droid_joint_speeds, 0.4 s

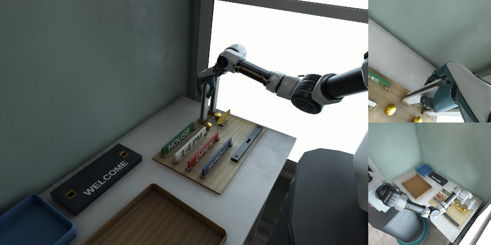R joints 23 41 72 39 -63 -2, 520 -548 159, -1 0 -100, 99 -17 -1, 17, tips 16 28 125, 21 60 126, 4 59 126, -10 40 66, -22 39 60. Torso joints 456. Base. Camera 216 377 698, 32 -75 -58, -91 -41 3

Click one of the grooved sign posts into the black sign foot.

[0.05, 0.07, 0.23, 0.00, -0.24, 0.14, 0.98, 0.000, 0.000, 0.000, 0.000, 0.000, 0.000, 0.000, 0.000, 0.000, 0.000, 0.000, 0.000, 0.000, 0.000, 0.000, 0.000, 0.000, 0.000, 0.000]
